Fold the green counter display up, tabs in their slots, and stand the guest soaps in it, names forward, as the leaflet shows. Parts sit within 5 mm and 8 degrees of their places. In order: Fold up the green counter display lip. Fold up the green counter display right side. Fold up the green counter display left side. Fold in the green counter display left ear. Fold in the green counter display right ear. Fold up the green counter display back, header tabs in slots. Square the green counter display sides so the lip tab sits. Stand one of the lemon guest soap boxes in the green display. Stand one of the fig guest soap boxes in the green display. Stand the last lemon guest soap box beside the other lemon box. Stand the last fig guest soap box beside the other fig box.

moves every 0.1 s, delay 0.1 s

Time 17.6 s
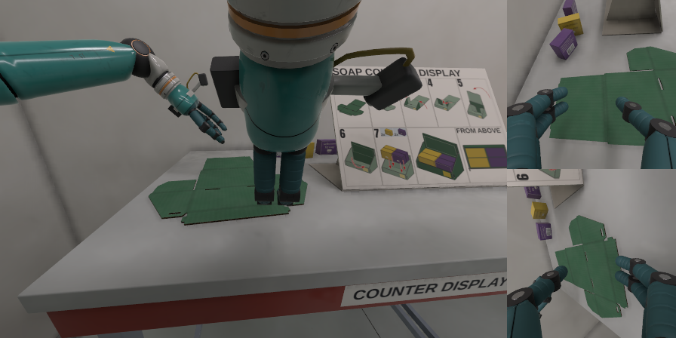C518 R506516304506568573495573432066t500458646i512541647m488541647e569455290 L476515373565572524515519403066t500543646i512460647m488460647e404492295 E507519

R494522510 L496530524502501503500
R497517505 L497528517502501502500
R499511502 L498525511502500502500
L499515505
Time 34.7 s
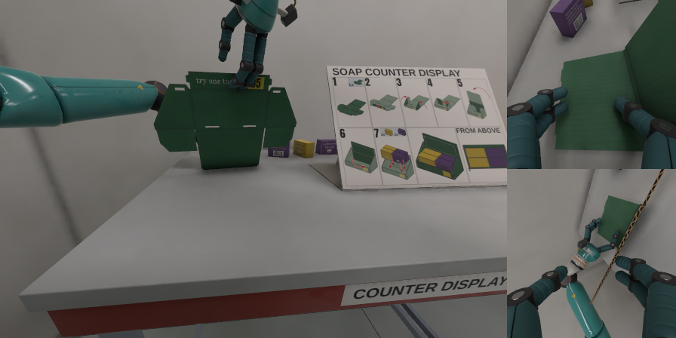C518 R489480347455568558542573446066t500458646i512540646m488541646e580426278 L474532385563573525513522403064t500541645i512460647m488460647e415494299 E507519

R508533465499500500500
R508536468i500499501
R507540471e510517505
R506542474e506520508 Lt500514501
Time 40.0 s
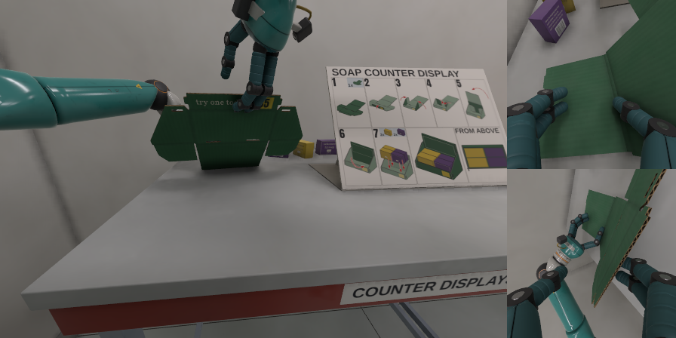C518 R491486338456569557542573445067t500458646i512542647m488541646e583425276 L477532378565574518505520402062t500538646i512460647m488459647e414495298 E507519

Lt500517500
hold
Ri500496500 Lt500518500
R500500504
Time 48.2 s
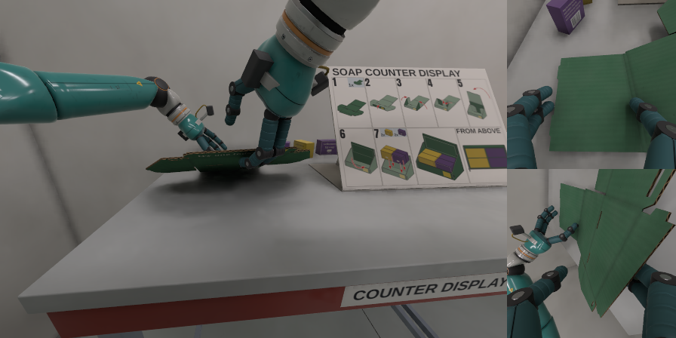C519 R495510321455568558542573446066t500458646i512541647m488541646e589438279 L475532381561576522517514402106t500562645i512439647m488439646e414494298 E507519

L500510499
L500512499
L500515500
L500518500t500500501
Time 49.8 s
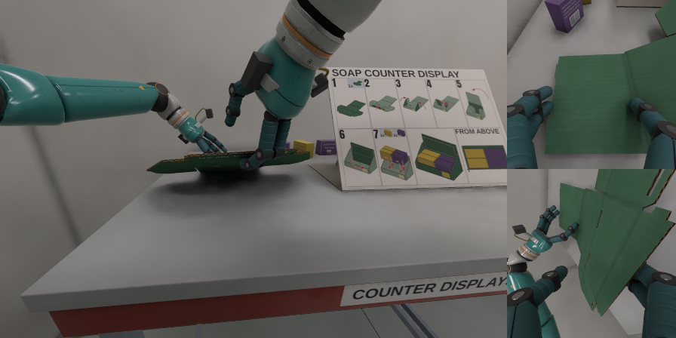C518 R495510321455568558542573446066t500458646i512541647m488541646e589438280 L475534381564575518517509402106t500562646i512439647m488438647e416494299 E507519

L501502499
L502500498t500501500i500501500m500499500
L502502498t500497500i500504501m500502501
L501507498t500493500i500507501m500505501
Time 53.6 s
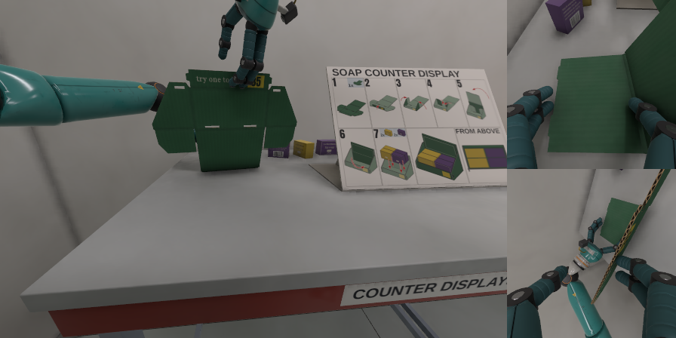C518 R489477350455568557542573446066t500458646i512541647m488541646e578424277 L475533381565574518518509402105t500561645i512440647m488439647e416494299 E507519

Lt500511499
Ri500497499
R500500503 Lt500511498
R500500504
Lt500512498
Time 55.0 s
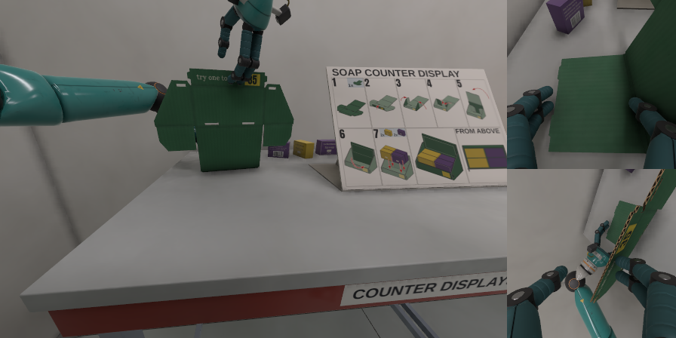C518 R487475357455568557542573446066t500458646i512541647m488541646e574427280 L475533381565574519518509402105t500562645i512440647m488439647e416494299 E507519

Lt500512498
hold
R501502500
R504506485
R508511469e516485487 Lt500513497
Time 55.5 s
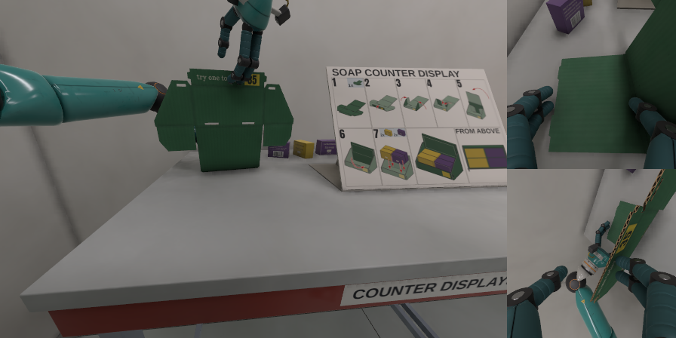C518 R487475357455568558542573446066t500458646i512541647m488541646e574427280 L475533381565574519518509402105t500562646i512440647m488439647e416494299 E507519

R510515461
R509519462i500499499
R508523464i500499499
R508525465499500500500 L500527497
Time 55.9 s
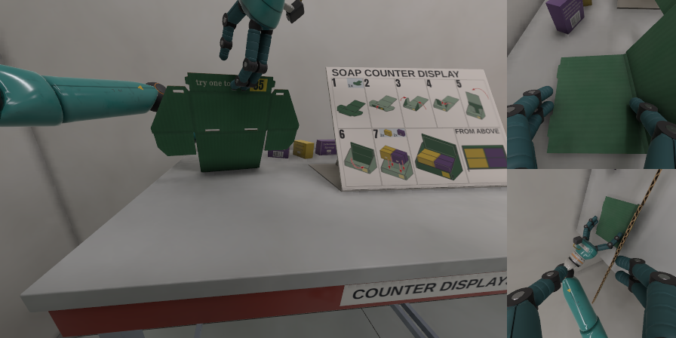C518 R491480342455568558542574447066t500458646i512540647m488541646e582422275 L475533381564574519518509402106t500562645i512440647m488439647e416494299 E507519

R508529468 Lt500512498
R507530472e511509501 Lm500501500
R504520484 Lt500511498
Ri500500501 L500527497
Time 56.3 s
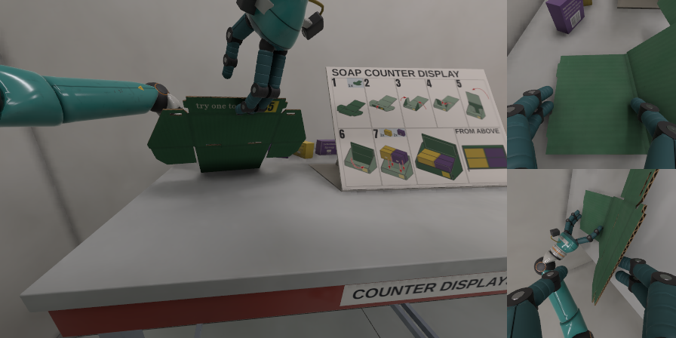C518 R494491328455567558541574447066t500458646i512540646m488541646e587424274 L475533381564574519518509402108t500564645i512440647m488438647e416494299 E507519

Lt500510499
Lt500509499
R501501502i500499500 L500526496t500501500i500504500
R508502503499500499500 L500522497t500489500i500512500
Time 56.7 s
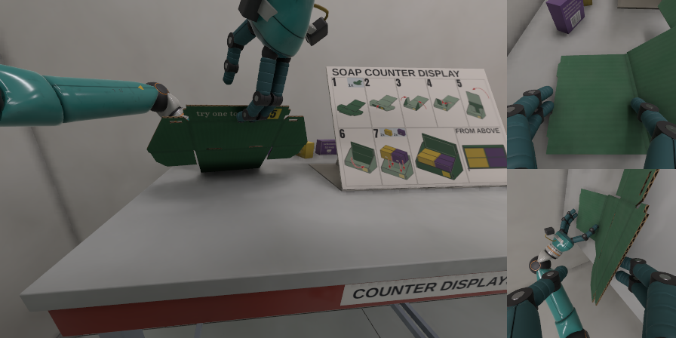C518 R494493326455568558541574446067t500458646i512542647m488541646e588425274 L475533381564574519518509402108t500564646i512440647m488439647e416494299 E507519

R515502505 L500516498t500489500i500512500m500499500
R513501504i500499499 L499505501t500489500i500512500
R507501503 L499493503t500490501i500511500
R502503500 L501474499504500502500t500492501i500505500
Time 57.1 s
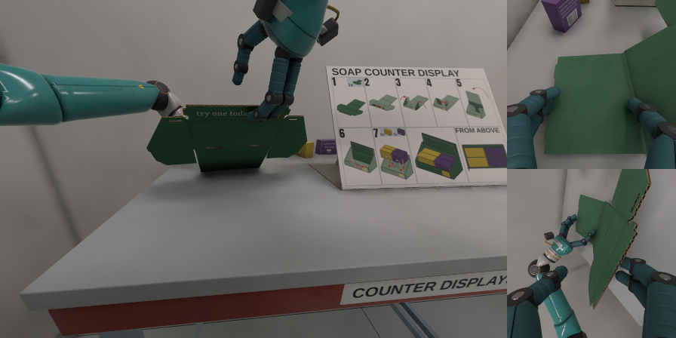C518 R499493327456568558542573446066t500458646i512541647m488541646e591425272 L475533380563576518517509402095t500556645i512451646m488438647e415494299 E507519

R501507496 L504458491t500494500i500505500
R503519487499500500500 L509460478501500500500t500495500
R505532481e505519508 L513470466499500500500t500494500
R505539480i500501501e506523510 L515483458498500499500t500501500i500501500m500501500
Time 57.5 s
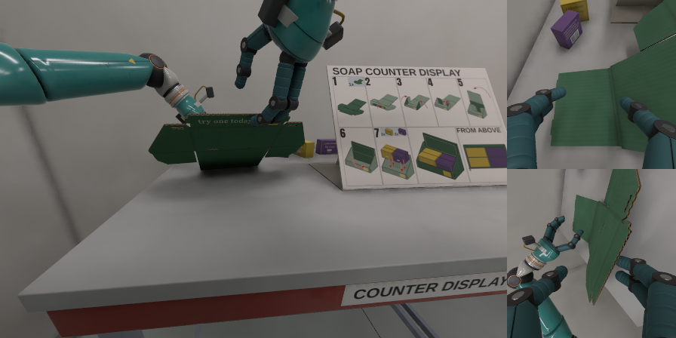C518 R500496325456569558542573446066t500458646i512540646m488541646e593427272 L477519376561576521517513402083t500548645i512458647m488438647e409489298 E507519

R504540482e504529512 L516492454498500499500t500492500i500511499m500512502
R504542484e503534513 L516502451t500503500i500501500m500503500
R503543487e502535513 L516510451498501500500t500501500i500499500m500510500
R502541490e499535512 L516517453497501499500t500502500m500509499
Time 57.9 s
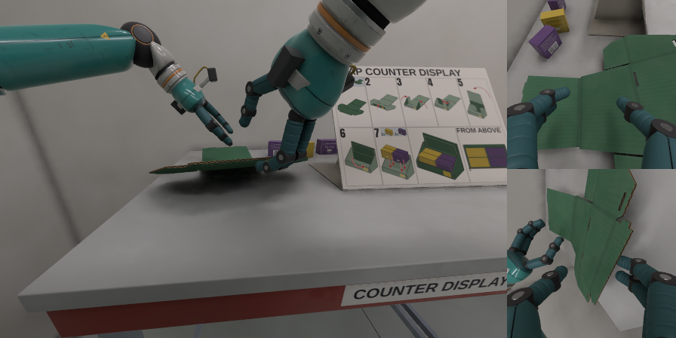C519 R502512317455569558542573446067t500458646i512542647m488541646e595439277 L483514357561576521519512402072t500543646i512464646m488444648e399490292 E507519

R502538493500500499500e500533510 L514523455m500510499
R502525496e501522505 L512526462t500498500m500511500
R501510498e499508502 L510527469499500500500t500497500m500505500
L508528476498500500500t500497500m500505500
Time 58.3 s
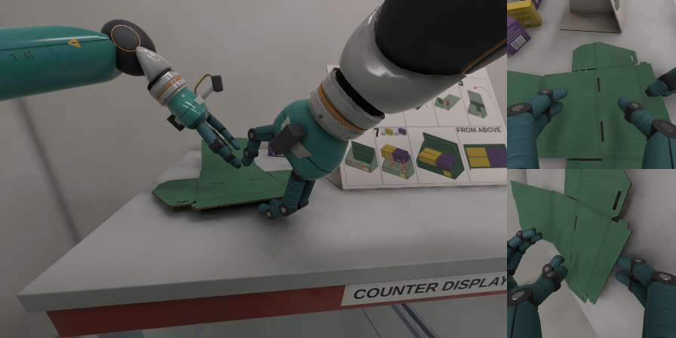C519 R502527314456569558542573446067t500458646i512542647m488541646e595451281 L489522339562576519518510402071t500545646i512460646m488454647e393495286 E507519

R500503499 L506527482t500488499i500508500m500508500
L504515491t500499500i500499500m500502500
Lt500501500
Li500496500m500498500
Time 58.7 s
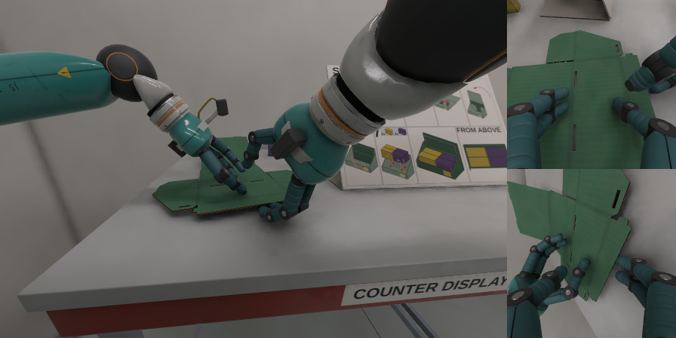C519 R502527313456569558542573446067t500458646i512542647m488541646e595451281 L492532331562576519518509402058t500537645i512463647m488461647e392500283 E507519

Lm500499500
hold
hold
R500501499
R500501498
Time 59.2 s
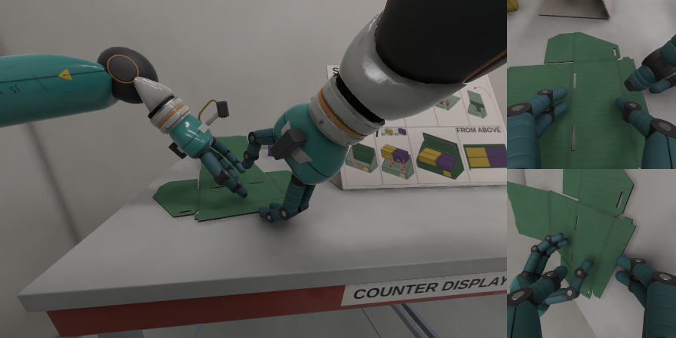C519 R502527313456569558542573446067t500458646i512542647m488541646e595451281 L492532331562576518518509402066t500542646i512459646m488459647e392500283 E507519

hold
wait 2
L500502500
L500504500
L500507500
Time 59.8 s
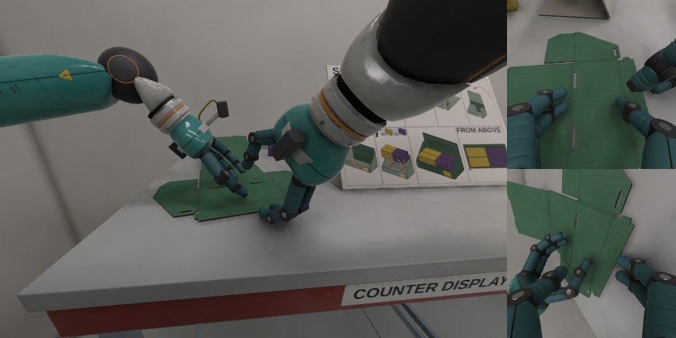C519 R502527313456569558542573446067t500458646i512542647m488541646e595452281 L492532331562576518518509402066t500542646i512459646m488459647e392500283 E507519

L500508500
L500508500
L499510500499500500500
L499512500
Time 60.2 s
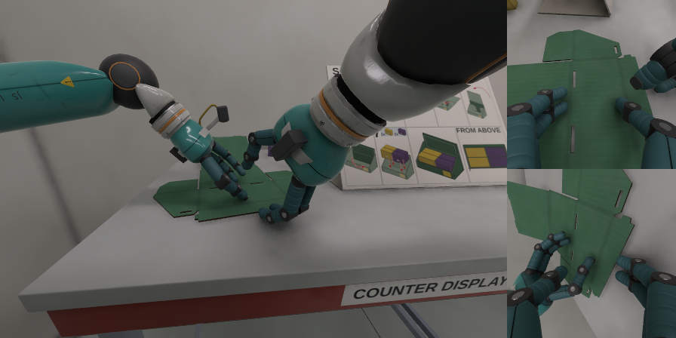C518 R502527313456569558542573446067t500458646i512542647m488541646e595452281 L492534331562576519518509402065t500542645i512459646m488459646e392501283 E507519

L499515499
L499517499m500499501
R500500501 L499518500
L499519500
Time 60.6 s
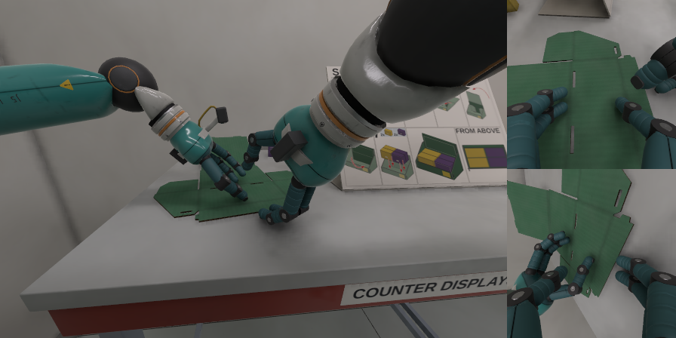C518 R502527313456569558542573446067t500458646i512542647m488541646e595452281 L492534332563575519518509402065t500542645i512459646m488459646e392502282 E507519

hold
Lm500499502
hold
Lt500500501
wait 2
R503500499500498500500 L499507502m500499502
R506500496500496501500 L499495504
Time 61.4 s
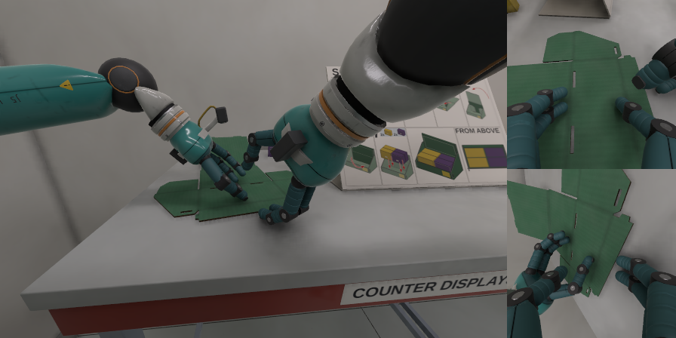C518 R502527313456569558542573446067t500458646i512542647m488541646e595452281 L492534332563575519518509402065t500542645i512459646m488459646e392502283 E507519

R506500496500496501500 L499480508496496500500
R504500496 L499466512495492498500
R502500497500498500500 L495464523493488497500m500500499
L493469536491485496500m500501499
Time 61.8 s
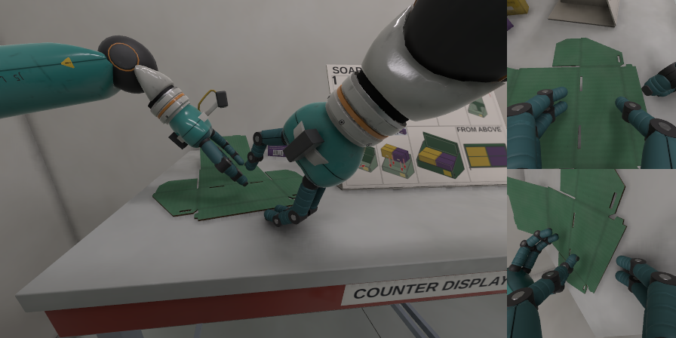C519 R504527311453568556544573448067t500458646i512542647m488541646e599451279 L492526334562576519524505403066t500542646i512459646m488458648e393498285 E507519

L492478545491484496500
L491485549492485497500
L489493551492485497500
L489500550492485496500
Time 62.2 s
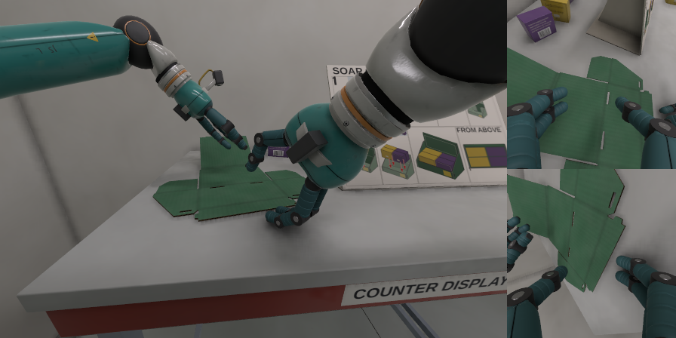C519 R505527310452568555545573448067t500458646i512542647m488541646e599452278 L488515352562575523545491411066t500542646i512459646m488459647e398492291 E507519

L490509544493485496500
L491514536494487497500
L493516526496491498500
L495515518498495499500
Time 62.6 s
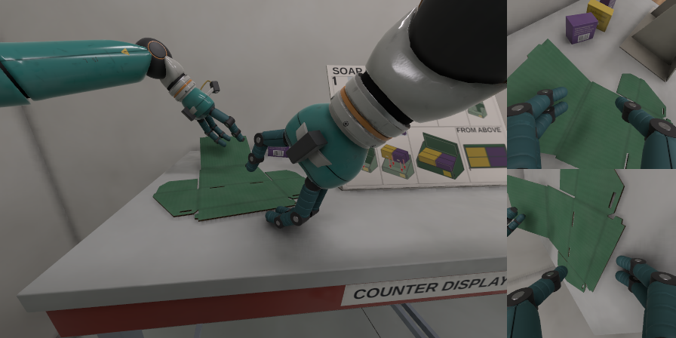C519 R505527310452568555545573448067t500458646i512542647m488541646e599452278 L484518372560575528562477425066t500542646i512459646m488459647e407492296 E507519

L496515512
L497514510
L498510506
hold
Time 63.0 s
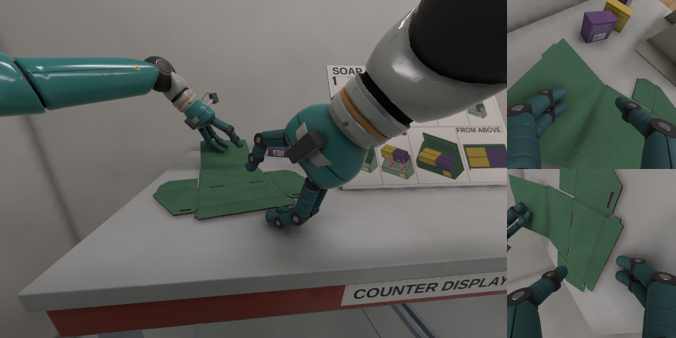C519 R505527310452568555545573448067t500458646i512542647m488541646e599452278 L482524377560575528564476427065t500542646i512459646m488459647e410493297 E507519

hold
Lm500499500
hold
hold
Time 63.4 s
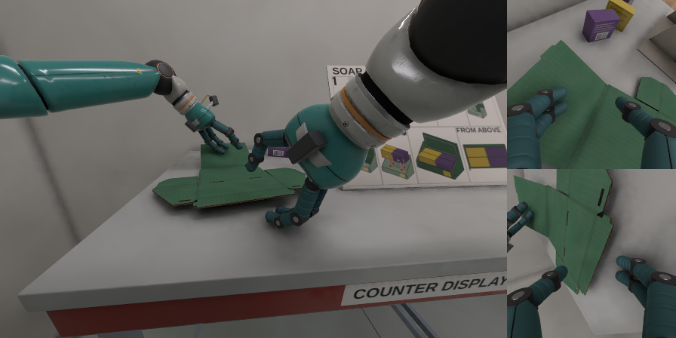C519 R505527310452568555545573448067t500458646i512542647m488541646e599452278 L482524377560575528564476427065t500542646i512459646m488459647e410493297 E507519

L500502500
R500500501 L500504500
R499500507 L500504500
R497500514500501500500 L500503500
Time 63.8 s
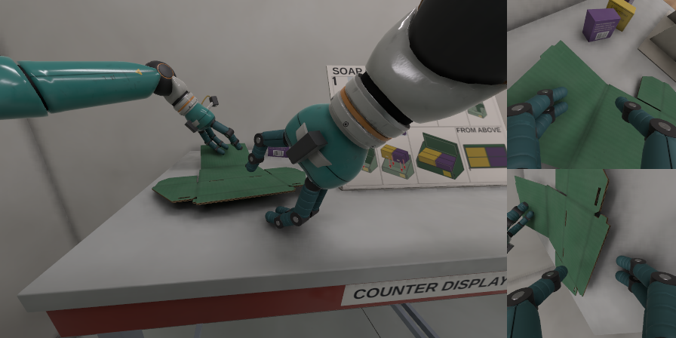C519 R505527310452568555545573448067t500458646i512542647m488541646e599452278 L482525377560575528564476427066t500542646i512459646m488459647e410493297 E507519

R496500518e493496503
R496500518e492495503 L500500500
R496499517 L501494498
R497501513 L502489495
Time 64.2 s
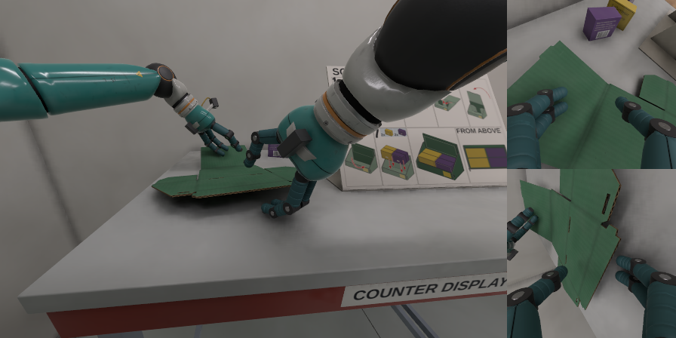C519 R503527317452568555544573448067t500458646i512542647m488541646e597451279 L482526377560575528564476427066t500542646i512459646m488459647e410494296 E507519

R498500508 L503479491501501501500
R500500503 L503475485503504501500
L504480473506509502500
L504490462509514504500
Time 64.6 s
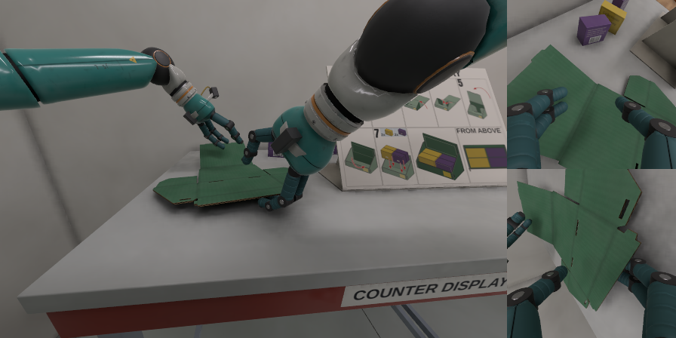C519 R502528321452568555544573448067t500458646i512542647m488541646e595450280 L483518374560575529562479425066t500542646i512459646m488459647e407491296 E507519

L505499456510515504500
L505506456509514504500
L506513457508513503500
L507517460507512503500
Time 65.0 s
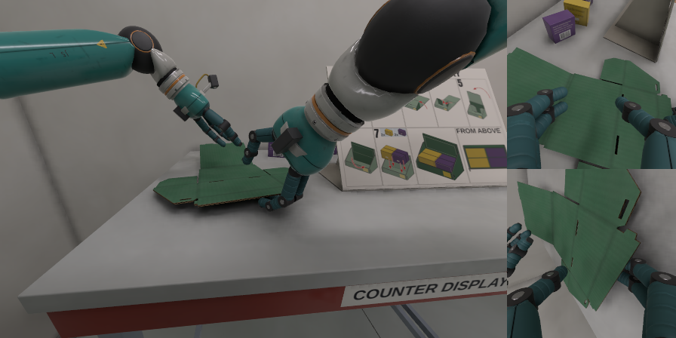C519 R502528321452568555544573448067t500458646i512542647m488541646e595450280 L485517354561575527545495411066t500542646i512459646m488459647e395493288 E507519

L508522464507512503500e489515486
L508524469507511503500
L508524476506509502500
L507520484504507501500
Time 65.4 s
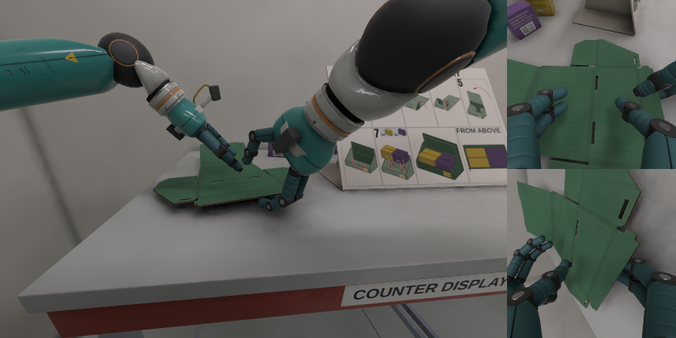C519 R502528321452568555544573448067t500458646i512542647m488541646e595450280 L488526341562575525531506405066t500542646i512459646m488459647e392498284 E507519

L505513491502504501500
R500500500
Ri500498499m500499500
Rm500498500 Lt500502500
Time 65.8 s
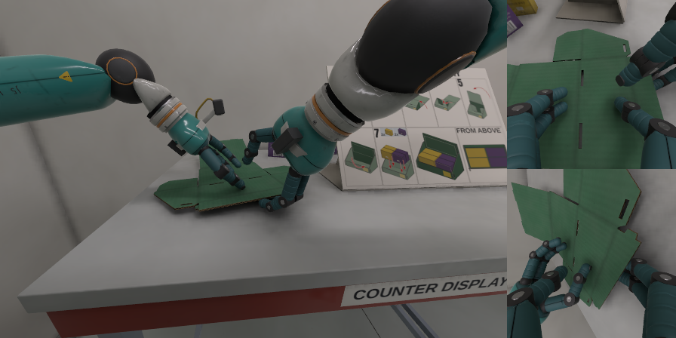C519 R502528321452568555544573448068t500458646i512543647m488542647e595451280 L490531336562575524525510404065t500541646i512459646m488459647e391500282 E507519

Ri500497499 L500502500
L500504500t500502499
Ri500497500 L501507500
Rm500497500 L500509500t500503500
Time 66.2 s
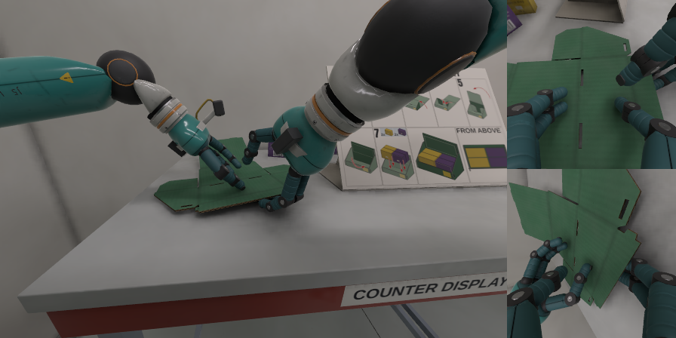C519 R502528321452568555544573448067t500458646i512542646m488542647e595451280 L490531336562574524525510404065t500541645i512459646m488459647e391500282 E507519

Ri500496500 L500510500
L500511499
Ri500494500m500496500 L500512499
Ri500493500 L500514499
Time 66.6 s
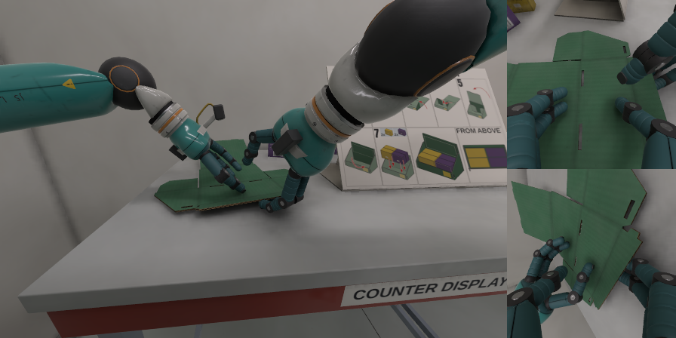C519 R502528321452568555544573448069t500458646i512545647m488543647e596451280 L490533336563574524525509404065t500541645i512459646m488459647e392501282 E507519

R500498500500500500500i500492499 L500515499t500503501
Ri500491499m500495500 L499515500
Ri500490499 L499516500501500502500
Ri500489499 L499517500t500504501
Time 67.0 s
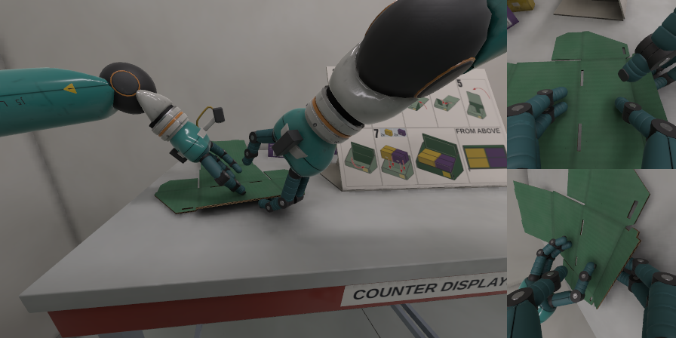C518 R502528321452568556544574448068t500458646i512545647m488541647e596451280 L490534337564573523525509403065t500541645i512459646m488459646e391502282 E507519

L499518500
Ri500488499
Ri500487498 L500519499t500503502
Rm500497499
Ri500486498 Lt500504502
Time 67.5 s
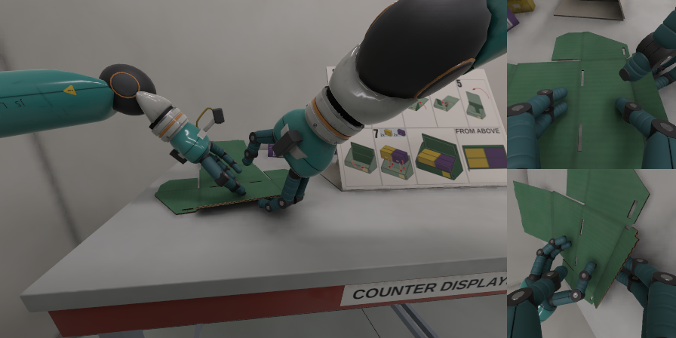C518 R502528321452568556544573448067t500458646i512544647m488540647e596452281 L490534337564573524524510404065t500542645i512459646m488459646e391502282 E507519

Lm500500501
Ri500486498
R500497502i500485498m500499500
R500494504500499499500 Lt500505501
R500491506
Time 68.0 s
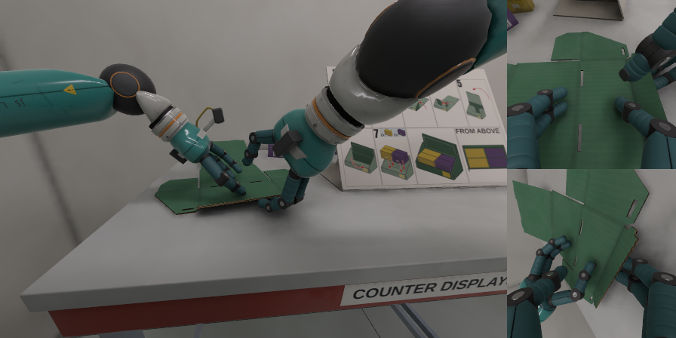C518 R502528321452568556544573448067t500458646i512544647m488540646e596452281 L490534337564573523524510403065t500541646i512459646m488459646e391502282 E507519

R499490509i500483497 Lm500500502
R498491512m500499500 Lt500505501
R497493514i500480497 Lt500506501
R498495514m500499500e494491501
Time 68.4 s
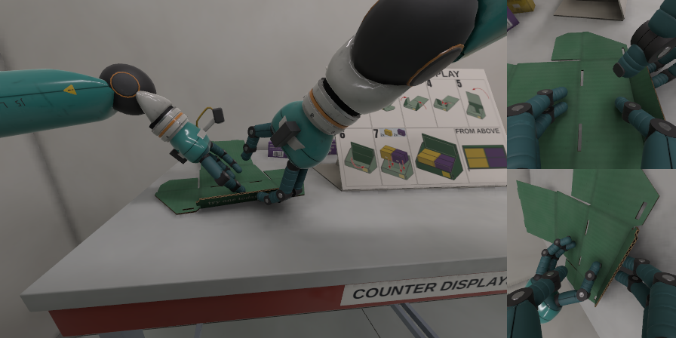C518 R502525323452568555545573448068t500458646i512547646m488540646e595449281 L490534337564573524524510404065t500541646i512459646m488459647e391502282 E507519

R499497511i500477497m500501500e495493501 Lm500500501
Ri500476497e498495500
Ri500475497
Ri500475497 Lt500507501
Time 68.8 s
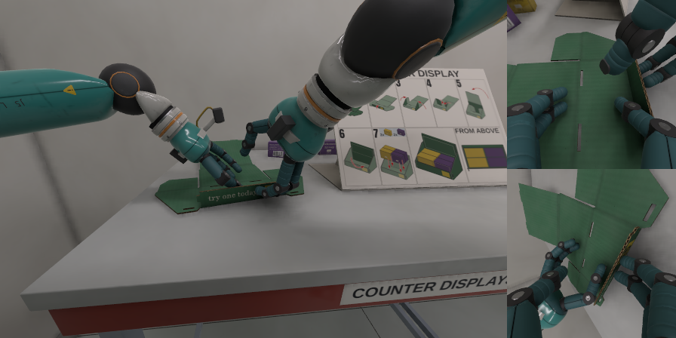C518 R501525325452569554545572448068t500458646i512546646m488540646e593447281 L490534337564573525525510404065t500541646i512459646m488458647e391502282 E507519

Ri500474497
Ri500474496 L499520499t500508501
Ri500473496
Ri500473496 Lm500501500
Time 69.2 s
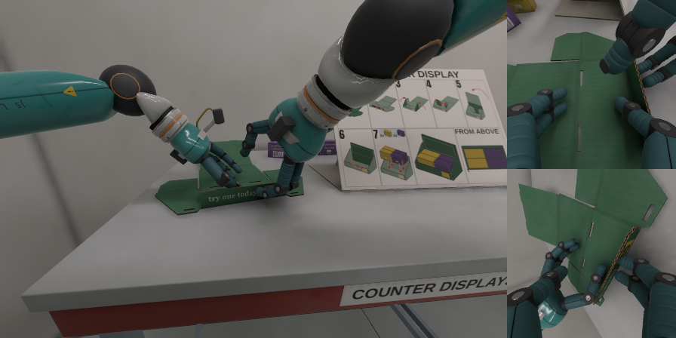C518 R501525325452569554545572447067t500458646i512544646m488540646e593447281 L490534337564573524525510404065t500541646i512459646m488458647e391503282 E507519

Lt500509500
R500500503i500474496 Lm500501500
R503499494
R508498486502499499500 L499517498t500509501m500501501
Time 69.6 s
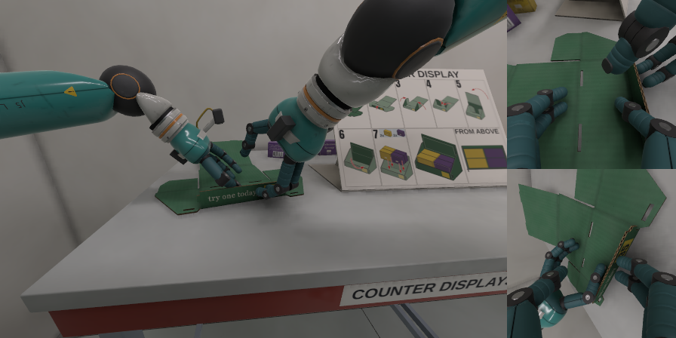C518 R501525325453569554545572447065t500458646i512540646m488540646e593446281 L490534337564573524525510404065t500541645i512459646m488459646e391503282 E507519

R518498483504500496500i500484497e516497491 L499509500
R529499487506502493500i500503502e516494489 L498498502
R542500501509503490500i500518504e521494485 L498485504499499502500
R548503516511503487500i500521504e518496486 L498471510498496500500t500503500
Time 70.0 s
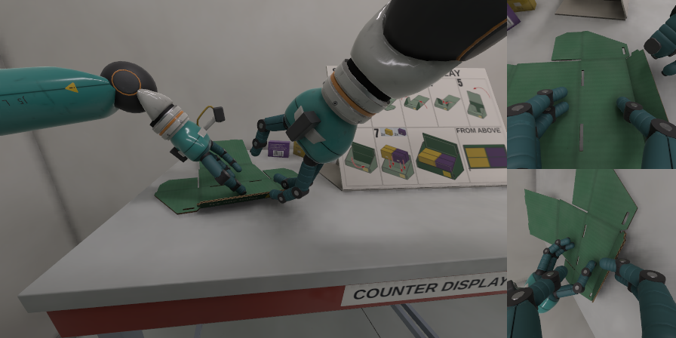C519 R509522319457568559548573451055t500458646i512519643m488540646e599445277 L490534337563574523525509404069t500546646i512459646m488460647e392501282 E507519

R545509528511503486500e511500492 L496464522494490497500t500495499
R536514534510503486500i500508500e501507501 L493469534490486496500t500493499m500499499
R520512533509503488500e493508508 L491476545490485496500
R508510524507502492500e487508511 L490487550491486496500
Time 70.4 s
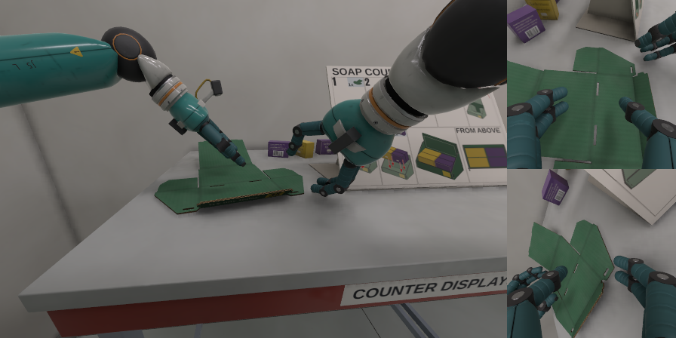C518 R527525329472565571561569461065t500458646i512539647m488540646e604445273 L488520346562574526537501407069t500546646i512459646m488460647e394495287 E507519

R501505512504501496500i500501500e492504507 L488494552492486496500t500498500
R500502503 L488501551492486496500
L489508547492486497500
L490514540492487497500
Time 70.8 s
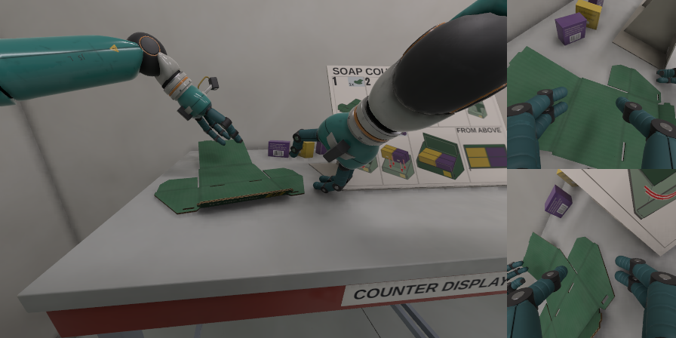C519 R529527336479562576565567464066t500458646i512541647m488540646e601447276 L484516367561574528555486418066t500542645i512459646m488459646e403492294 E507519

L493519526494490498500
L495521513497494499500
L498521505
L499519501500499500500
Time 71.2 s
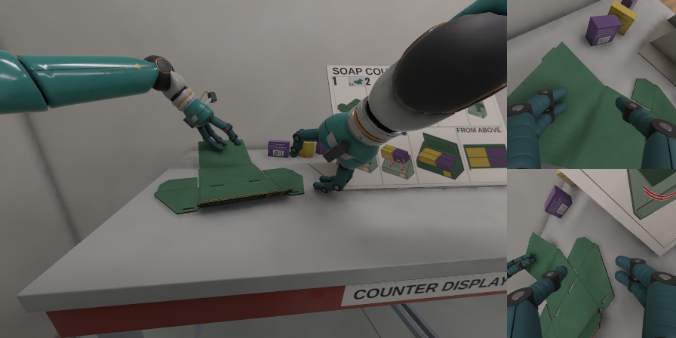C519 R529527336479562576565567464066t500458646i512541647m488540646e601447276 L481523379560575529565476428066t500542645i512459646m488459646e410492297 E507519

L500512500
L500505500
hold
Lm500500501
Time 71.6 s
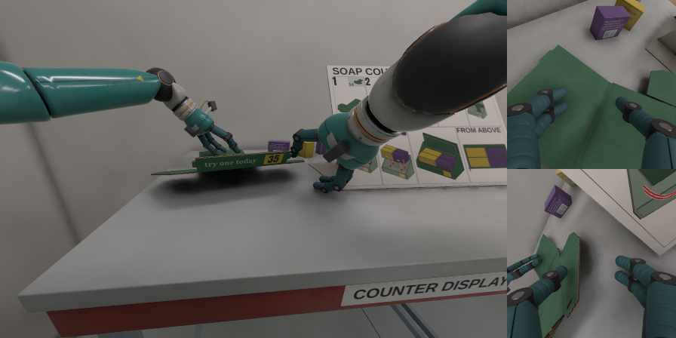C519 R529527336479562576565567464066t500458646i512541647m488540646e601447276 L480528380559575530566476428066t500542645i512459646m488459646e411494297 E507519

hold
R498501502
R493500508
R488500514499500500500 L500500500
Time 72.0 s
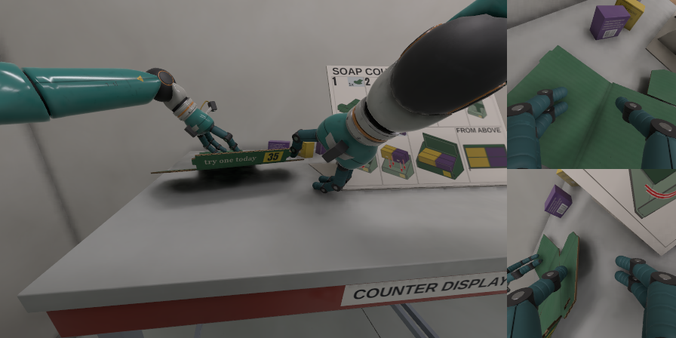C519 R529527336479562576565567464066t500458646i512541647m488540646e601447276 L480528380559575530566476429066t500542645i512459646m488459647e411494297 E507519

R486499516 L500497500
R486499516 L500492499
R488500514 L501485498
R491500510500499500500 L501480497
